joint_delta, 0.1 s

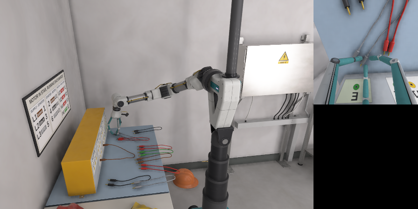R joints 50 49 -53 73 61 -79 -39, 655 -475 870, 15 -2 -99, 55 83 6, 25, tips 0 -19 199, 17 9 199, -17 9 200. Torso joints 463. Base. Camera 477 1030 1675, -10 -93 -36, -99 11 -3

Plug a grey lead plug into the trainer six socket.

R492496499493495515498494t500504500i496498500m504498500 B500500500
